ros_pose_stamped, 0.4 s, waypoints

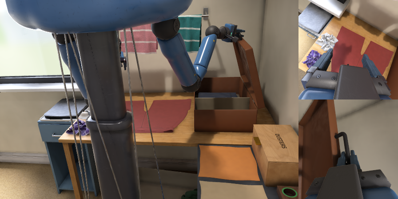R 608 -592 1260, 62 -77 -15, -1 -20 98, 16. L 490 145 1106, 57 21 -80, 34 -94 0, 94. Base. Camera -977 -334 1516, 91 18 -38, 16 -98 -8
right_pose: {position: {x: 0.6075, y: -0.5924, z: 1.2597}, orientation: {x: 0.729, y: 0.207, z: 0.257, w: 0.600}}
right_gripper: {position: 0.0165}
left_pose: {position: {x: 0.4896, y: 0.1449, z: 1.1058}, orientation: {x: -0.933, y: -0.166, z: -0.314, w: 0.055}}
left_gripper: {position: 0.0940}
base: {forward: 0.0000, left: 0.0000, turn_left: 0.000}

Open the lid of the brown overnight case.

right_pose: {position: {x: 0.6072, y: -0.6058, z: 1.2553}, orientation: {x: 0.731, y: 0.207, z: 0.257, w: 0.597}}
right_gripper: {position: 0.0146}
left_pose: {position: {x: 0.4899, y: 0.1436, z: 1.1058}, orientation: {x: -0.933, y: -0.166, z: -0.314, w: 0.056}}
base: {forward: 0.0000, left: 0.0001, turn_left: 0.000}
